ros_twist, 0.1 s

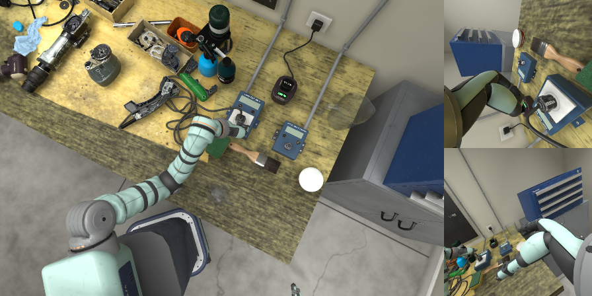R 471 -87 344, -3 93 -37, 100 5 3, 81, tips 13 -10 103, 18 89 104, 3 90 105. L 549 409 155, 35 50 -79, -76 64 7, 0, tips 23 -42 72, 14 -43 105, 5 -37 68. Camera 417 192 1098, 5 16 -99, 95 -31 0

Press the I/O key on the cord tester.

right_twist: {linear: {x: 0.000, y: 0.000, z: 0.000}, angular: {x: 0.00, y: 0.00, z: 0.00}}
right_gripper: {position: 0.081}
right_thumb: {thumb_x: 0.000, thumb_y: 0.000, thumb_z: 0.000}
right_index: {index_x: 0.000, index_y: 0.000, index_z: 0.000}
right_middle: {middle_x: 0.000, middle_y: 0.000, middle_z: 0.000}
left_twist: {linear: {x: 0.000, y: 0.000, z: 0.000}, angular: {x: 0.00, y: 0.00, z: 0.00}}
left_gripper: {position: 0.000}
left_thumb: {thumb_x: 0.013, thumb_y: -0.020, thumb_z: -0.015}
left_index: {index_x: 0.000, index_y: 0.000, index_z: 0.000}
left_middle: {middle_x: 0.003, middle_y: -0.007, middle_z: -0.033}
